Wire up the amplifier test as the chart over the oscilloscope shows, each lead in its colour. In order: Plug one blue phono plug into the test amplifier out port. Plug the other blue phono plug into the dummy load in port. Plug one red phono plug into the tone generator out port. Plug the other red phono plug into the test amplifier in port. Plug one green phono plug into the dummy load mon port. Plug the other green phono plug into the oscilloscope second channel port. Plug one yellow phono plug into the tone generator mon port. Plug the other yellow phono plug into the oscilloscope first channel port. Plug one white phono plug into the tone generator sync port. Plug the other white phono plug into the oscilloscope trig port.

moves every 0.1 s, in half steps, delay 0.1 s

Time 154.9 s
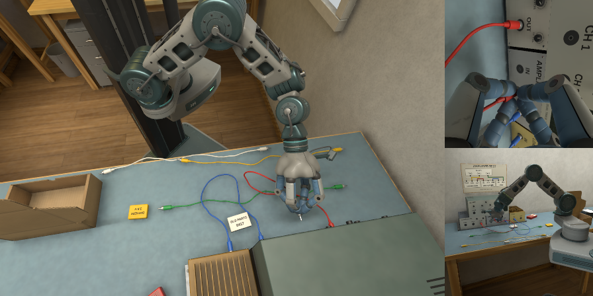C558 R552640288512564424438446444007t500482655i510500651m500509651r483500655e498551359

R513540475t500522486i476500482m500477482r531499478
R507530480m500477482r531499478
R501522484t500520488i479500485m500480485r528499481
R501512492t500514492i486500491m500487491r521499487
Rt500509496i494500497m500494497r513499493
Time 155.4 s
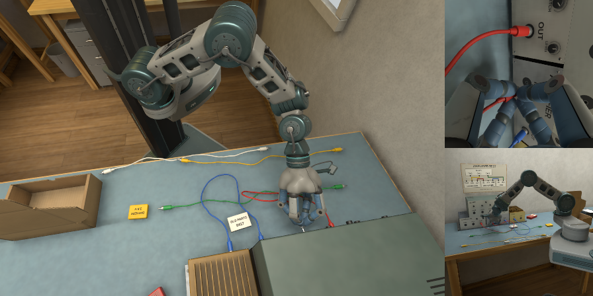C558 R555649282513564425438446443006t500483655i509500651m500508651r484500655e504559355

Rt500508496i495500497m500495497r512499494
R498500501t500509496i494500497r512499494
Rr513499493
Rr513499493
Rr513499493
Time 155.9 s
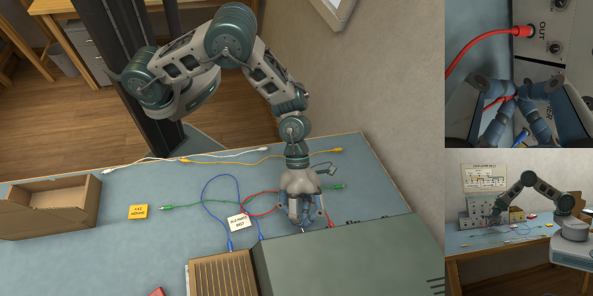C558 R555649282513564425438446443009t500482655i511500652m500509652r483500655e504559355

R499500498r512499494
R500500493502500499500r512499494
R502502489503500500500r512499494
R502502486503498500500t500509496i494500497m500494497r512499494
R502502489503498500500r512499494
R502500489503500500500r512499494
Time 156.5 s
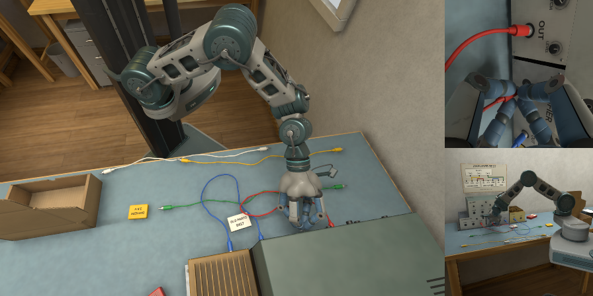C558 R555649281513566426439446442009t500482655i511500652m500509652r483500656e504559353

R502500489r512499494
R501500492m500495497r512499494
R501498494r512498494
R501498494r512498494
Rr511498494
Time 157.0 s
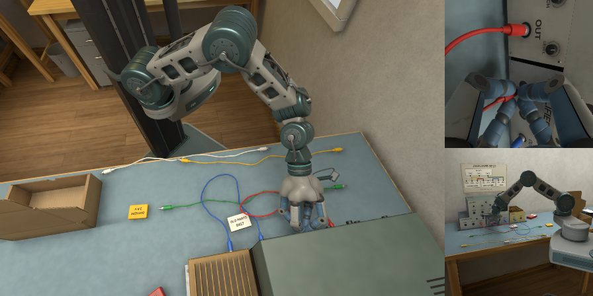C558 R555649278513566426439447441009t500482655i511500652m500510652r483500656e504559351

R500500497i495500497r511498494
Rr511498494
Rt500508496r511498494
Rr511498494
Rr512498494
R500500497t500509496i494500497r512498494
R501500494r512498494
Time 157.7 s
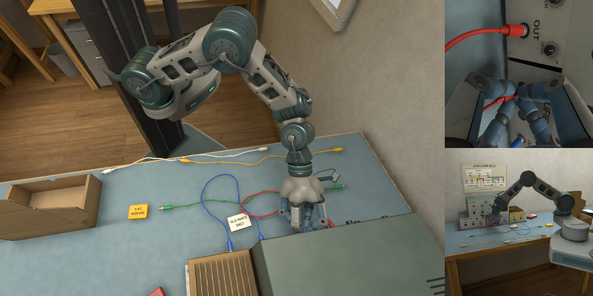C558 R556649278513566426439447441009t500482655i511500652m500510652r483500655e504559351

R500500493493500498500r512498494
R499500496482500496500t500510495i492500495m500493495r514498493
R500500500474500495500t500513494i489500493m500489493r517498490
R500500503471500495500t500511495i491500495m500492495r515498492
R500500503471500495500t500510495i493500496m500493496r514498493
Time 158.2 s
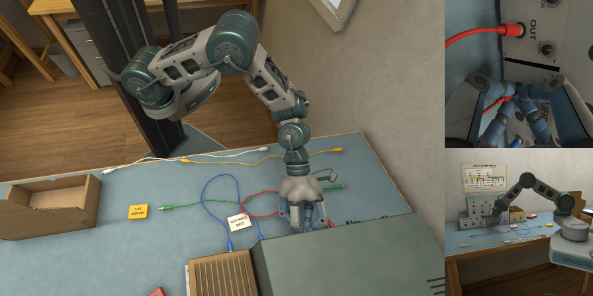C558 R556649277515558420438443447008t500482655i510500652m500509652r483500655e506562353

R498500501471502495500t500508496i495500497m500495497r512498494
Rt500510496i492500496m500493496r515500492
R502500496501500502500t500511495i490500494m500491494r518500490
R501498492511500502500t500514493i486500491m500486491r522500487
R500500487508500501500t500517491i482500489m500483489r526500484
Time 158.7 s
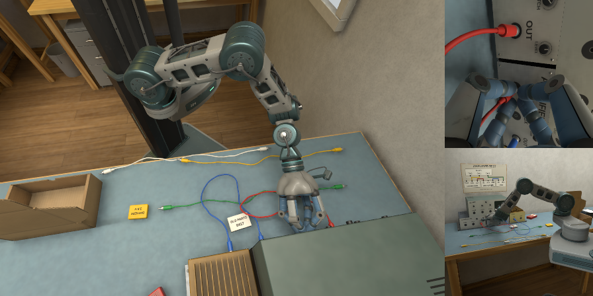C558 R556649277516544412436437457008t500482655i510500652m500509652r483500655e511569357

R502504486506500501500t500519489i479500486m500479486r529500481
R502504483t500521487i476500482m500477482r532500477
R501502482t500523485i473500479m500474479r535500474
R503502480t500523486
R503502478
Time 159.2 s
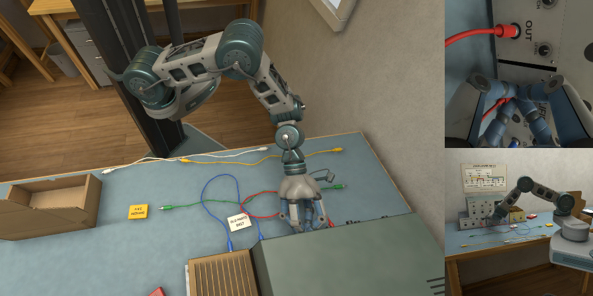C558 R556649276515549414436438454004t500484654i509500652m500508651r485500654e509567354

R503502470
R505502466
R505502466
R502502466
hold
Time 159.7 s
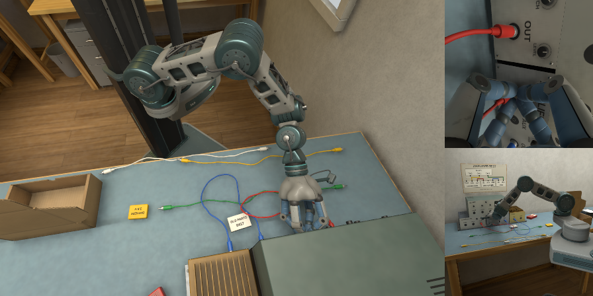C558 R556649275515550415437438453004t500485654i509500652m500508651r484500654e509567353

hold
R499504483
R496504495t500521487i474500480m500475480r534500475
R496504498t500515492i482500488m500483488r525500484
R498504497t500501499i501500499m500502500r506500496
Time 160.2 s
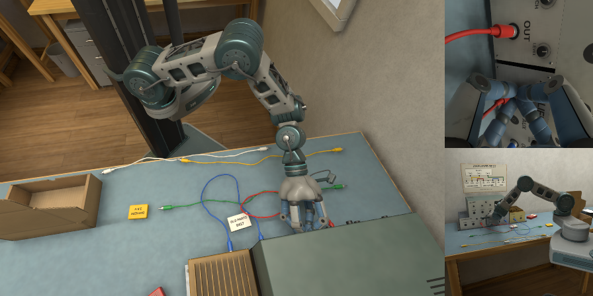C558 R556649275516550415437439453004t500485654i509500652m500508651r484500654e509566354

Rt500491503i514500505m500516505r492500502
Rt500490504i515500506m500517506r490500504
R499504496t500489504i514500506r488500504
Rt500492502i515500506m500515506r490500503
R499496498t500498500i516500506m500515506r497500501
